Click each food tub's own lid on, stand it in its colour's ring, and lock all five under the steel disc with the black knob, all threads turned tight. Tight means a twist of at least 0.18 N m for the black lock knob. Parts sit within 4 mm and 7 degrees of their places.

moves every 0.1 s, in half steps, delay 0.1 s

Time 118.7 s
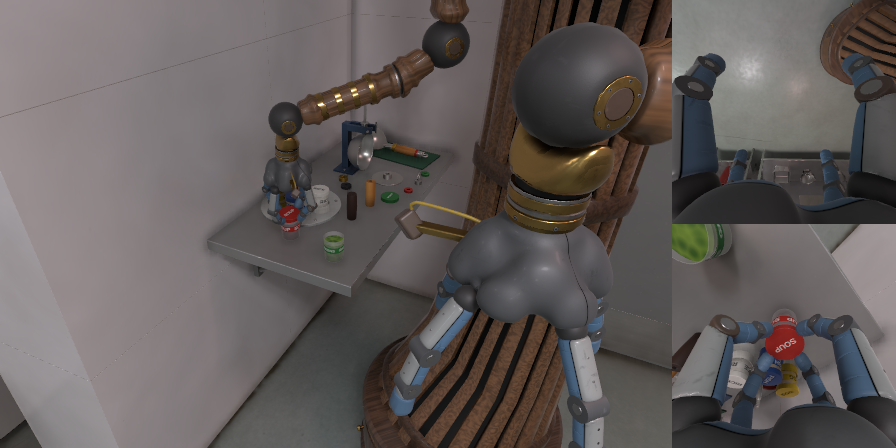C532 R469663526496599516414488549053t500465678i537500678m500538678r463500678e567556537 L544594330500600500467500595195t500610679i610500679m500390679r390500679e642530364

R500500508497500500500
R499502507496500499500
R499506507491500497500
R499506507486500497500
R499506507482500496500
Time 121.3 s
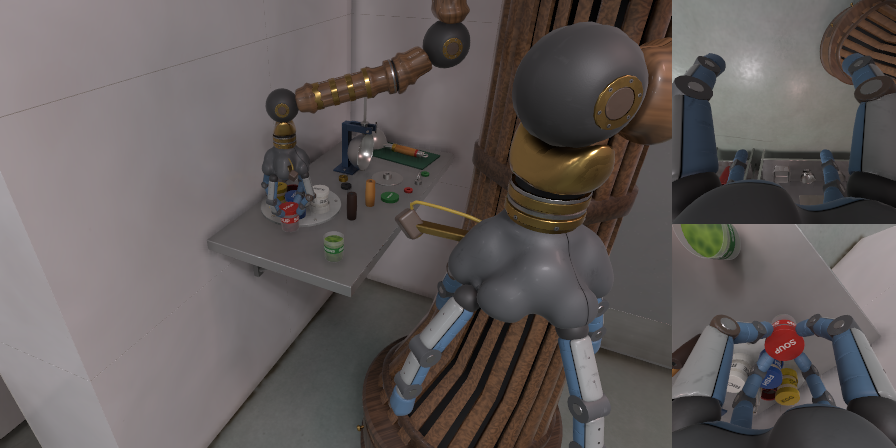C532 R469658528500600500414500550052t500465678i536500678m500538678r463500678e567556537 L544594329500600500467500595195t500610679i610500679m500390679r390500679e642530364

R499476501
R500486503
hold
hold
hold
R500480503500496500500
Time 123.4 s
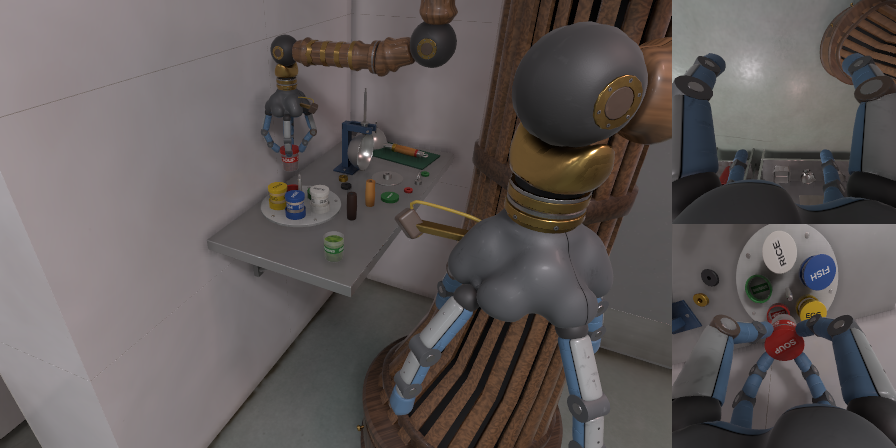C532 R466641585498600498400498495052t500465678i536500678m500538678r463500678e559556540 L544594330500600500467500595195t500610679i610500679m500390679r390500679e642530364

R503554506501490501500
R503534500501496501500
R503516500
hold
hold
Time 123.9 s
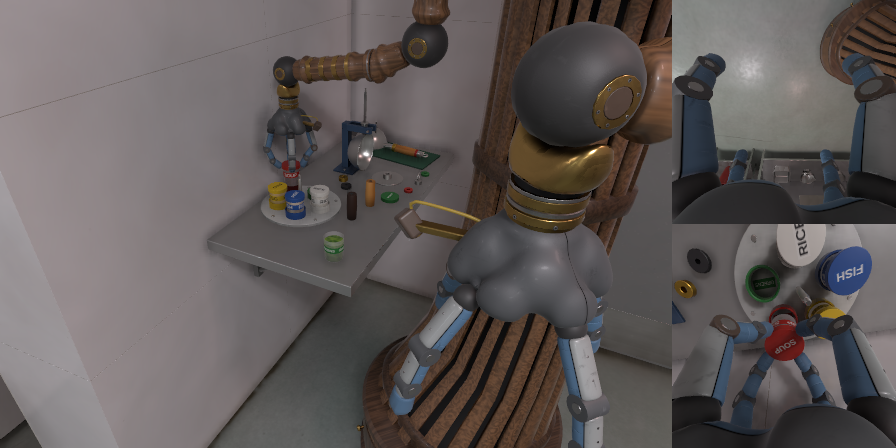C532 R465653587498600499401498486052t500465678i536500678m500538678r463500678e555556540 L544594330500600500467500595195t500610679i610500679m500390679r390500679e642530364

hold
R501518501
R501534501500502503500
R501528501
R501516501
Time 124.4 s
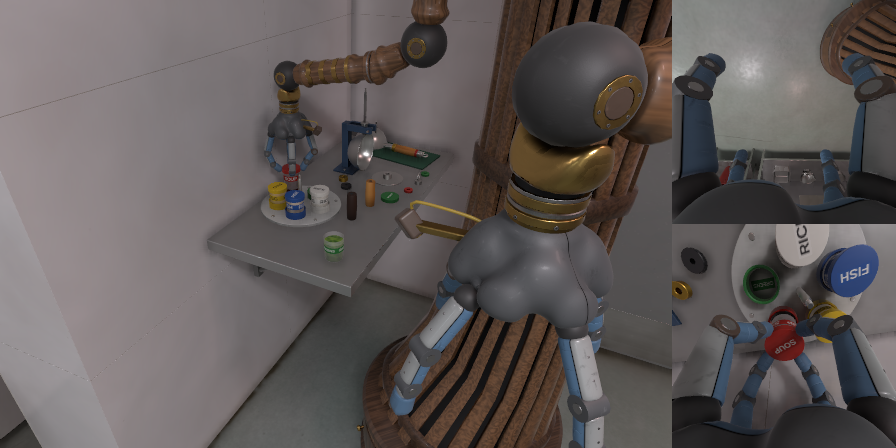C532 R466658587497600499401497486052t500465678i536500678m500538678r463500678e554556540 L544594330500600500467500595195t500610679i610500679m500390679r390500679e642530364

R501508501
R501504501
hold
hold
R501502501
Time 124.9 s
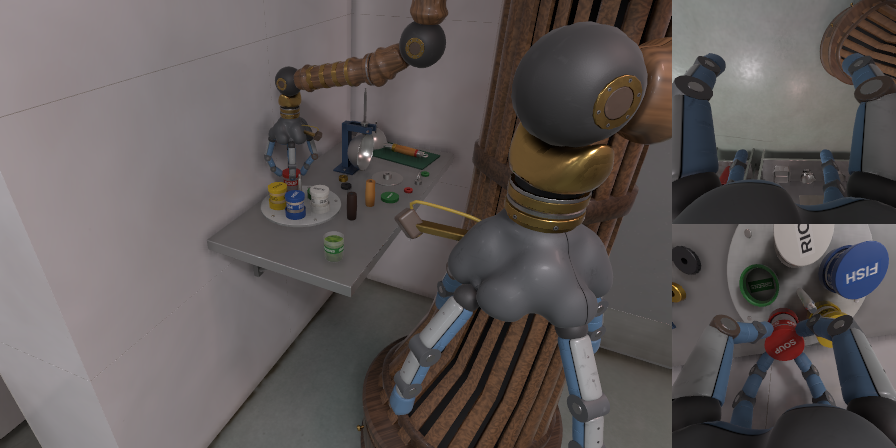C532 R465660587497600500401497487052t500465678i536500678m500538678r463500678e554556540 L544594330500600500467500595195t500610679i610500679m500390679r390500679e642530364

R501508501
R501514501
R501516501
R501512501
R501508501
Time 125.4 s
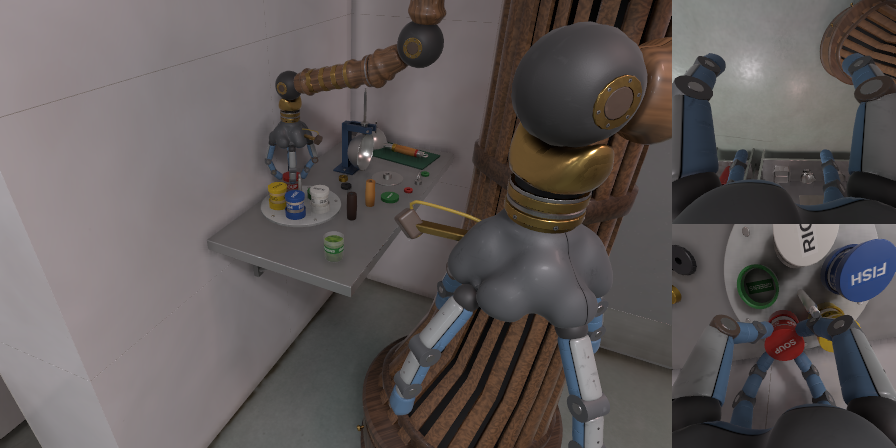C532 R466663587497600499401497487052t500465678i536500678m500538678r463500678e552556539 L544594330500600500467500595195t500610679i610500679m500390679r390500679e642530364

hold
R501500501
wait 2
Rt500507497i489500496m500488495r510500496
Rt500501500i499500500m500499500r501500500
R501498501t500499500i501500500m500501500r499500500
Rt500499500i501500500m500501500r499500500
Rt500498500i502500500m500502500r498500500
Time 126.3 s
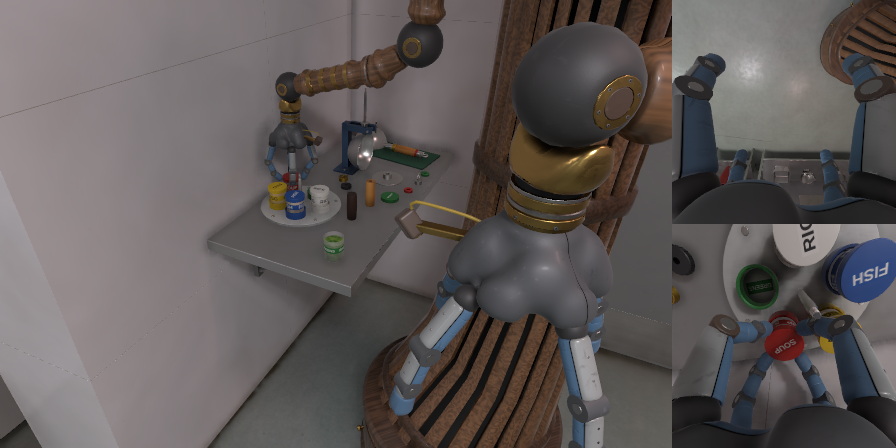C532 R466664587497600500401497487055t500464679i538500678m500539679r462500678e552556539 L544594330500600500467500595195t500610679i610500679m500390679r390500679e642530364

R501498501t500498500i502500500m500502500r498500500
R501480501t500497499i503500499m500503499r497500499
R504458501t500496500i502500500m500501500r498500500
R514436506500502500500t500497500
R533422510499506499500i501500501
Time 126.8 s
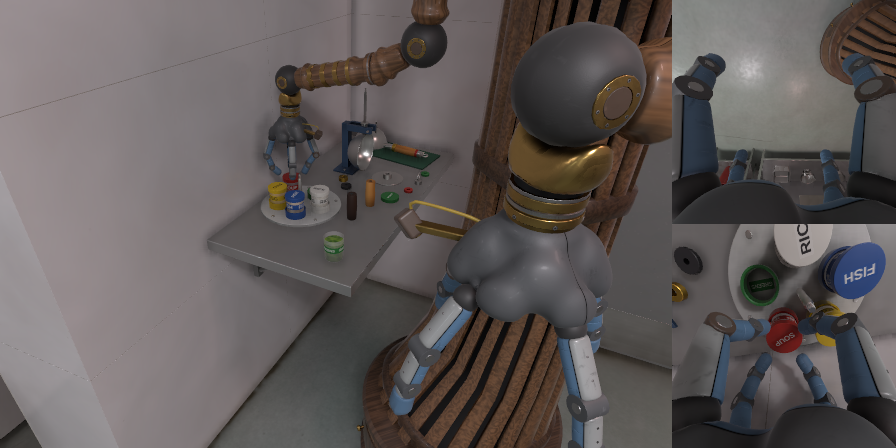C532 R466657587497600500401497487063t500459679i541500678m500542678r459500678e555556540 L544594330500600500467500595195t500610679i610500679m500390679r390500679e642530364

R558432515499506499500t500499500
R582454522499504499500
R598480526499506499500i501500500
R604500526499506499500r499500501e584486506
R605510519499506499500
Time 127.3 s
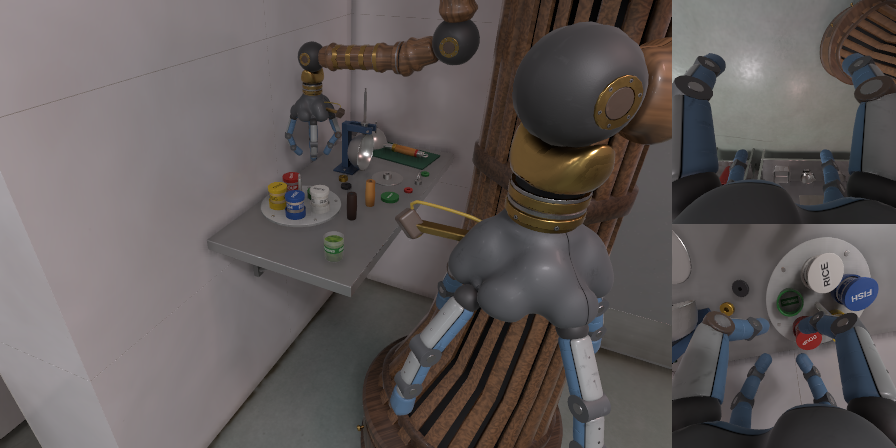C532 R486644592497600500400497492064t500458679i542500679m500542679r458500678e573555540 L544594330500600500467500595195t500610679i610500679m500390679r390500679e642530364

R603514512
R605516502501504499500e591472505
R605514493501506499500e606460529
R603514483499506499500e608452538
R600514478497504500500e602446539
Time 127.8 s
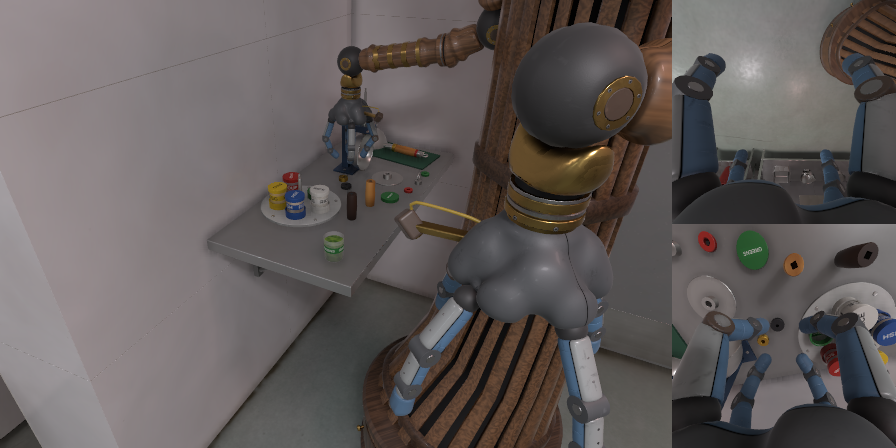C532 R515648592499600501400499497064t500458679i542500679m500542679r457500679e599547544 L544594329500600501467500595195t500610679i610500679m500390679r390500679e642530364

R596520471497504500500e592442537
R592530467500506500500e577446527
R582548471500506500500
R568564474499504499500
R545572483499504499500e501498507
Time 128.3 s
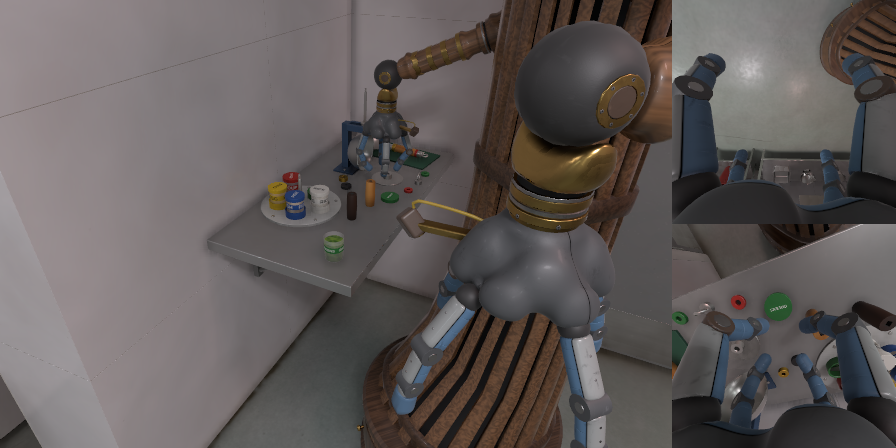C532 R540658584499600500400499502064t500458679i542500679m500542679r457500679e622534550 L544594330500600500467500595195t500610679i610500679m500390679r390500679e642530364

R523570491
R507554499
R501534501500502500500
R500516503
hold
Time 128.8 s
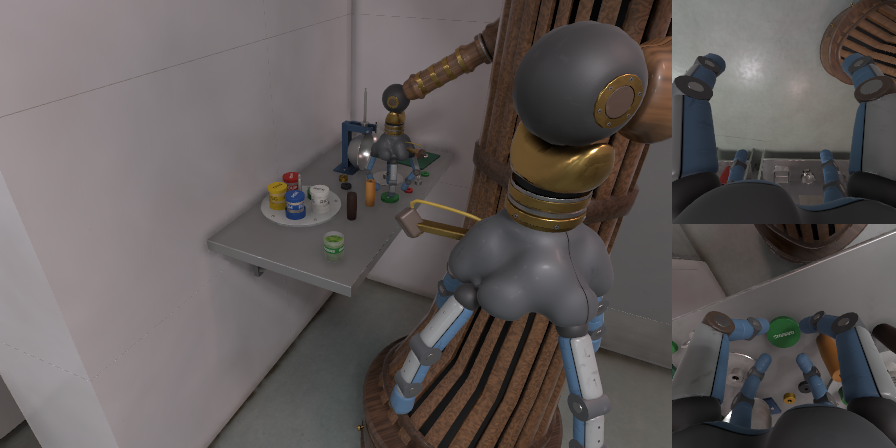C532 R545672582499600500400499504064t500458679i542500679m500542679r457500679e619535551 L544594330500600500467500595195t500610679i610500679m500390679r390500679e642530364

hold
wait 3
R499502501
hold
R499500501
hold
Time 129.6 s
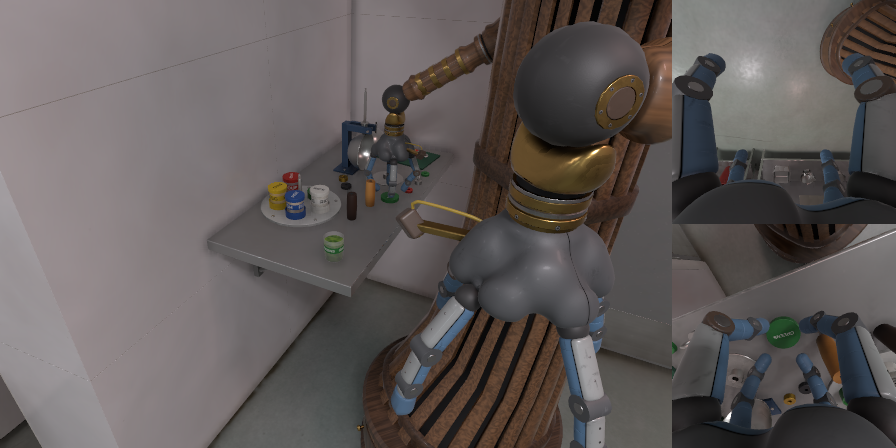C532 R544672582500600500400500504064t500458679i542500679m500542679r457500679e618536551 L544594330500600500467500595195t500610679i610500679m500390679r390500679e642530364

hold
hold
R500522503499498499500t500496500i504500500m500504500r497500500
R499542504
R499536504m500504500
R500522503
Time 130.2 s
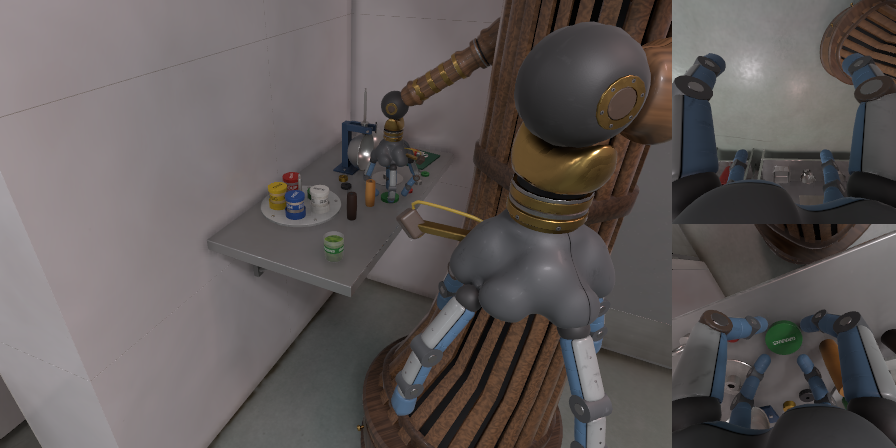C532 R544678582500600500400500503070t500455679i546500679m500545679r455500679e615538552 L544594330500600500467500595195t500610679i610500679m500390679r390500679e642530364

R500512500
R499506499r499500500
R500506500
hold
Rm501501501
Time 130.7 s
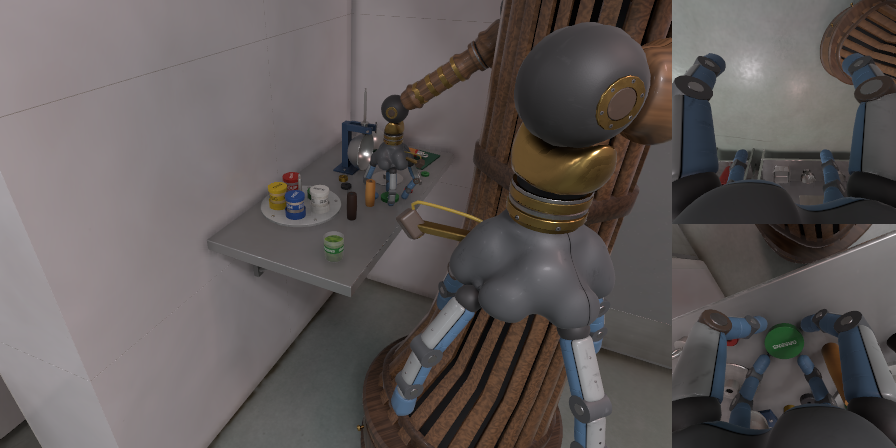C532 R545680582500600500400500503072t500454679i546500678m499546678r454500679e614539552 L544594329500600501467499595195t500610679i610500679m500390679r390500679e642530364

Ri501500501
Rt500502500i498500500m501498500r502500500
R500502500t500505500i496500500m501496500r504500500
R500500500
Rt500505500i496500500m500496500r504500500
R499502501t500505500i496500500m500496500r504500500
Rt500505500i496500500m500496500r504500500
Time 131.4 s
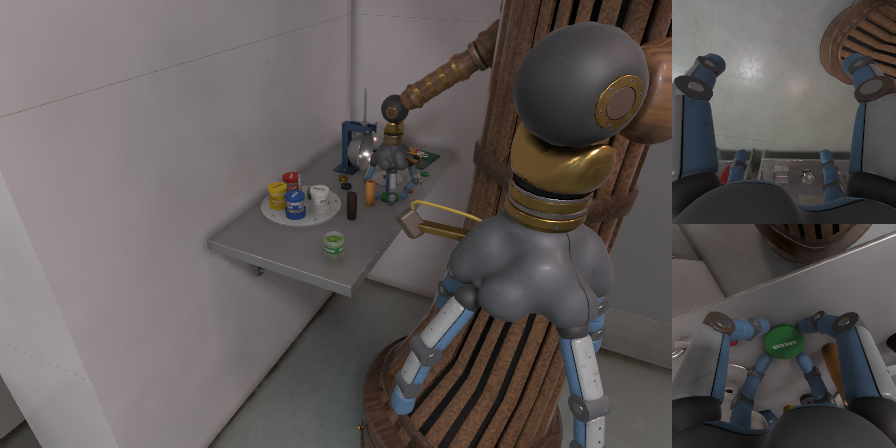C532 R545680582500600500400500503063t500459679i542500678m500542679r458500679e614539552 L544594330500600500467500595195t500610679i610500679m500390679r390500679e642530364

Rt500505500i496500500m500496500r504500500
Rt500505500i496500500m500496500r504500500
Rt500499500i496500500m500501500r504500500
Rt500501500i499500500m500498500r501500500
Rt500505497i494500497m500493497r506500497
Rt500510496i488500495m500487495r511500495
R499500501t500512495i485500494m500484494r514500494
R499482501t500510496
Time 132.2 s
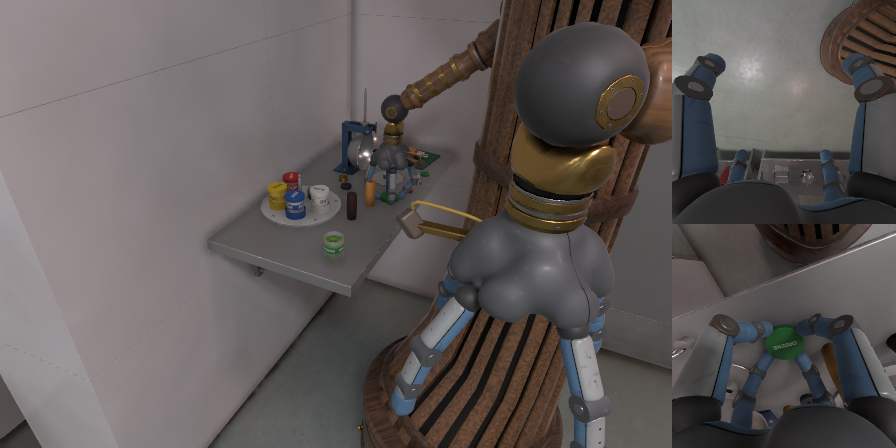C532 R545680582500600500400500503054t500465678i537500678m500539678r463500678e614539552 L544594330500600500467500595195t500610679i610500679m500390679r390500679e642530364

R500458503t500510496
R501432501i487500495
R500412500
R494402492
R487406479499498499500
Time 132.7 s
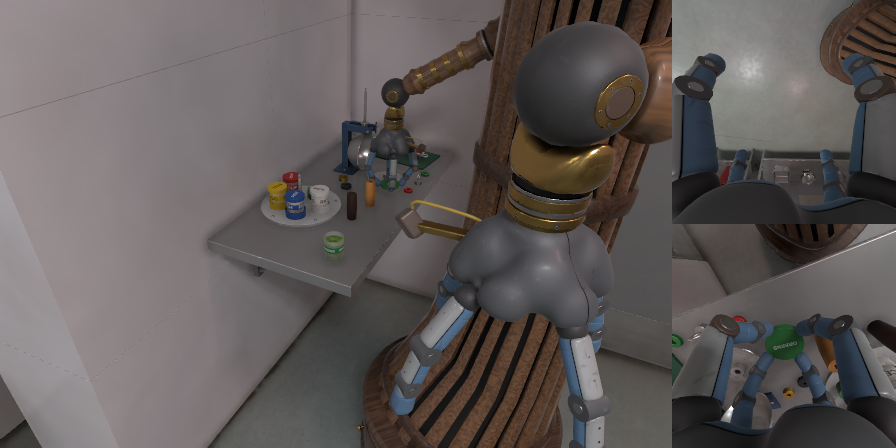C532 R544665582500600500400500503053t500465678i537500678m500538678r463500678e622533551 L544594330500600500467500595195t500610679i610500679m500390679r390500679e642530364

R473424456
R458444434500498500500
R452464420500496500500
R450482411e483514500
R448496410497498500500
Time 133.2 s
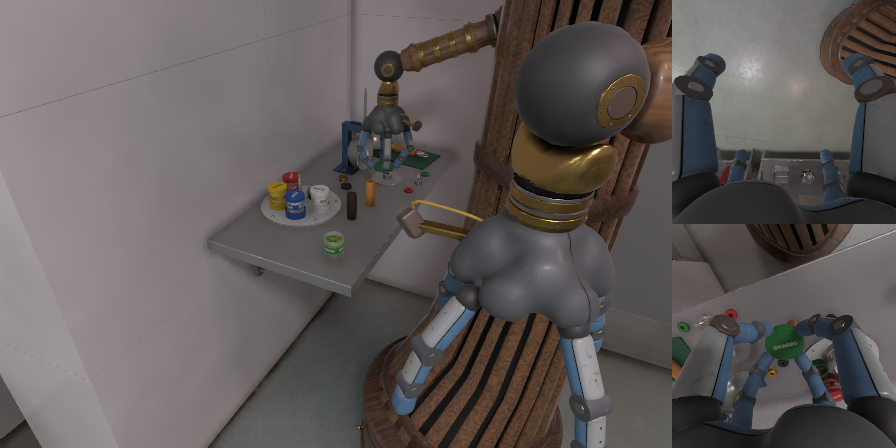C532 R536646567500600500400500501053t500465678i537500678m500538678r463500678e627530548 L544594330500600500467500595195t500610679i610500679m500390679r390500679e642530364

R447502411497498500500e467526496
R447508411499498499500e460528503
R448512410500496500500
R450514411
R450514411497498500500
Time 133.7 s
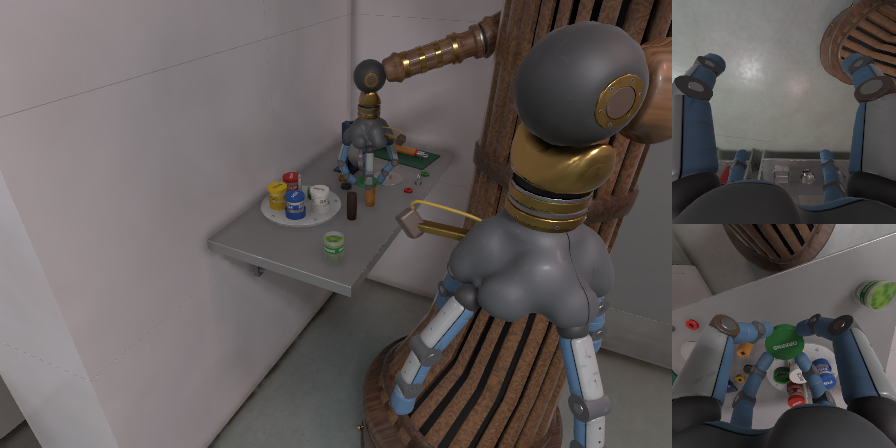C532 R522647542500600500400500499053t500465678i537500678m500538678r463500678e617537548 L544594330500600500467500595195t500610679i610500679m500390679r390500679e642530364

R450514411497498500500
R451514413
R451516413500496500500
R451516416
R457514424497498500500
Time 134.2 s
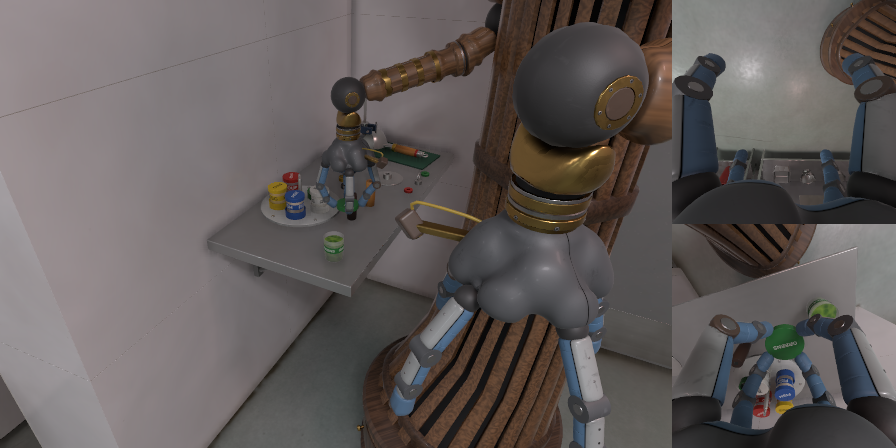C532 R508651516501600500400501496053t500465678i537500678m500538678r463500678e602546542 L544594329500600500467500595195t500610679i610500679m500390679r390500679e642530364

R465516438497498500500
R478520462
R491522486
R500514500
hold
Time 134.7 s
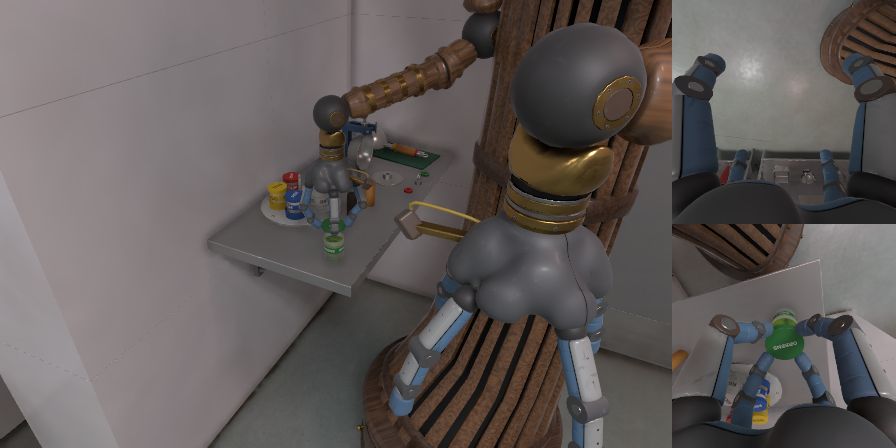C532 R500656502501600500400501495053t500465678i537500678m500538678r463500678e590551539 L544594329500600500467500595195t500610679i610500679m500390679r390500679e642530364

hold
R501500501
hold
hold
R504504499504500507500
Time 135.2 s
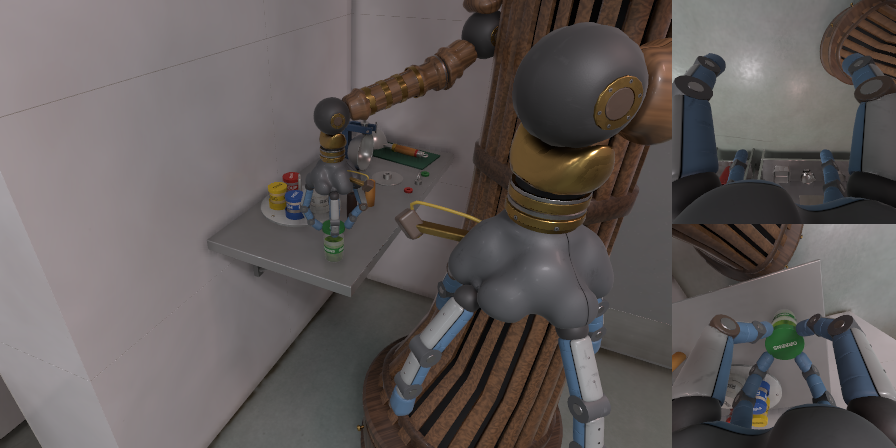C532 R500657502501600500400501495053t500465678i537500678m500538678r463500678e590551539 L544594329500600500467500595195t500610679i610500679m500390679r390500679e642530364

R507510496510498513500
R510514496513498515500
R510514496513500515500
R510514498509500511500
R506514500504500507500
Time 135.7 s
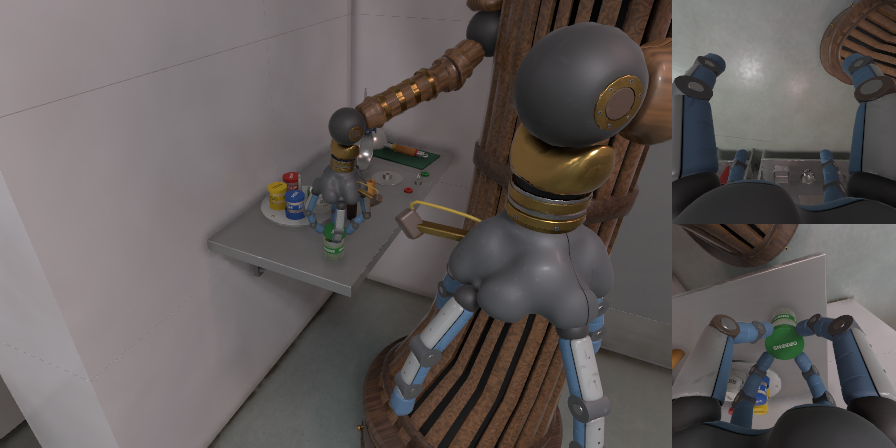C532 R501660500490599509401491494053t500465678i537500678m500538678r463500678e592550540 L544594330500600500467500595195t500610679i610500679m500390679r390500679e642530364

R501510501
R499506504501500501500
R497502506
R496500507
R496502507499500499500
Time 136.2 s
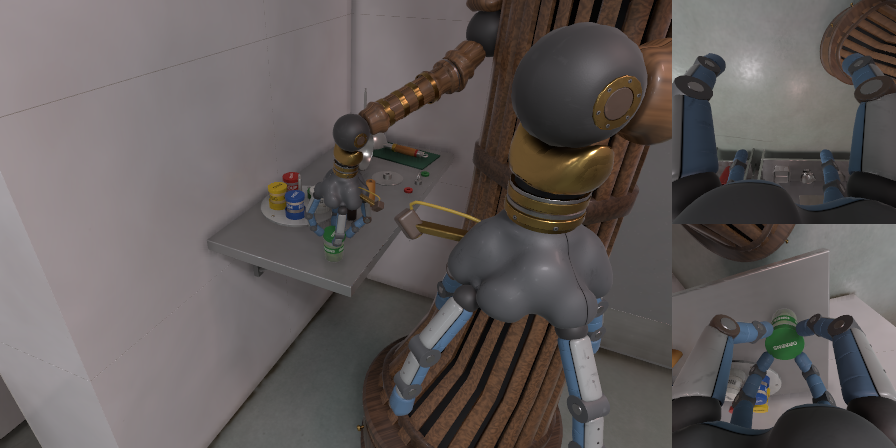C532 R501663501487598511401488494053t500465678i537500678m500538678r463500678e592550540 L544594330500600500467500595195t500610679i610500679m500390679r390500679e642530364

R497502506496500496500
R497504506493500493500
R496506507490500490500
R496508507489500486500
R496506504487500485500
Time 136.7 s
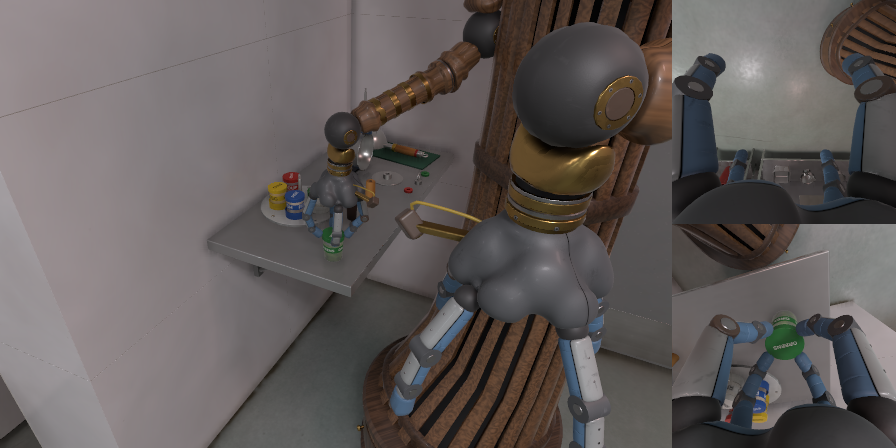C532 R500664502494600505400494494053t500465678i537500678m500538678r463500678e590551539 L544594329500600500467500595195t500610679i610500679m500390679r390500679e642530364

R499502504490500490500
hold
hold
R501500501
R501502501t500512495i484499493m501483493r516500494
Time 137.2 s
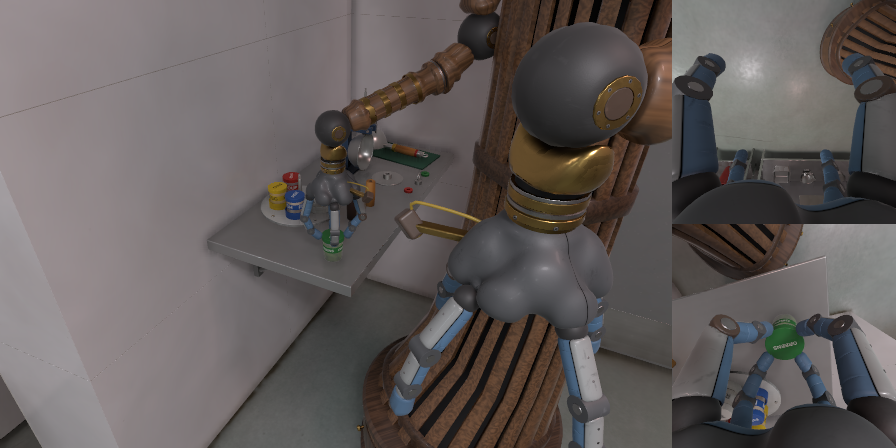C532 R499665502499600500400499494053t500465678i537500678m500538678r463500678e587551539 L544594330500600500467500595195t500610679i610500679m500390679r390500679e642530364

R501508501t500514494i480499491m501479491r520500492
R500514503t500515494m501478491
R500518503
R501524501
R503526503t500515493i480501491m500479491r520500491
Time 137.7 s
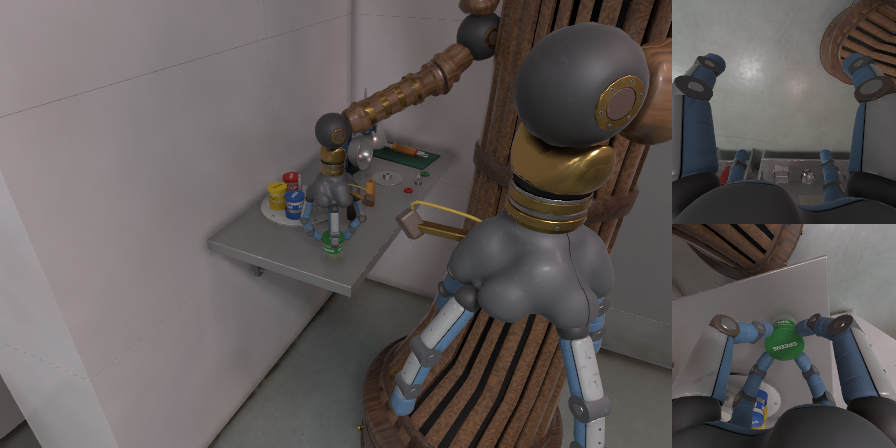C532 R499666502499600500400499494052t500465678i536499677m500537678r464500678e586552538 L544594329500600500467500595195t500610679i610500679m500390679r390500679e642530364

R503528503
hold
R503522503
R503510503
R503498503
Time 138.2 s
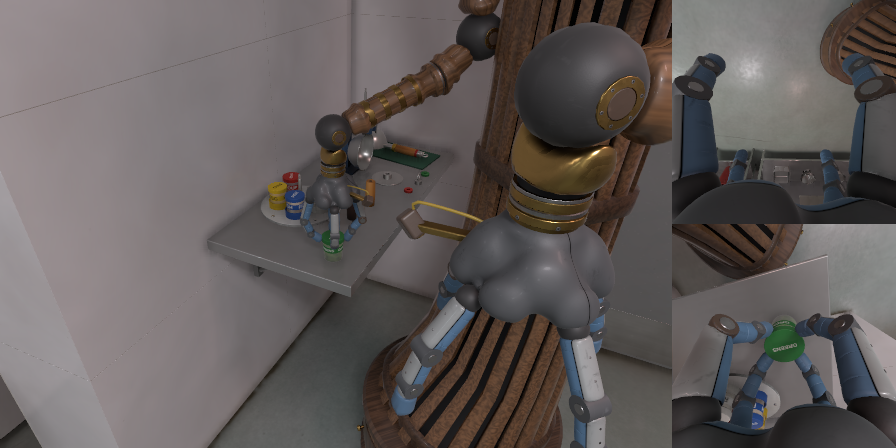C532 R499667502499600500400499494052t500465678i536500677m500537677r464500677e586552538 L544594330500600500467500595195t500610679i610500679m500390679r390500679e642530365

R503488503
R503478503
R501466501
R501458501
R501460501
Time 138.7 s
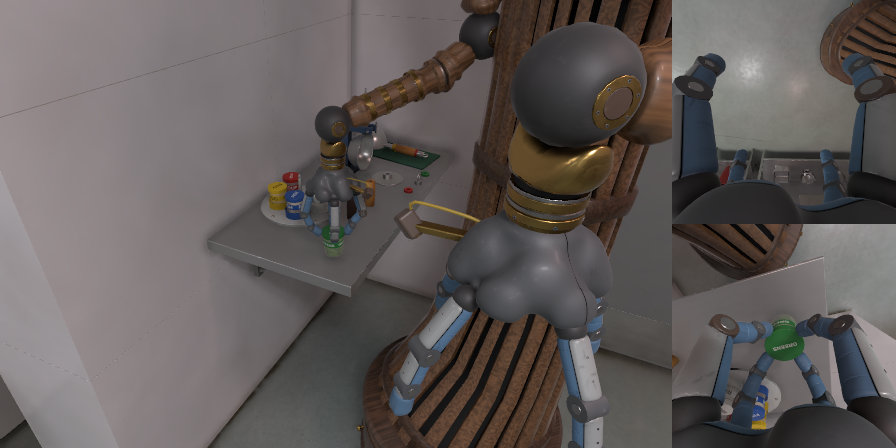C532 R499661502499600500400499494053t500465678i536500677m500537678r464500677e589551539 L544594329500600500467500595195t500610679i610500679m500390679r390500679e642530364

R500464503
R500476503
R500488503
hold
R501498501
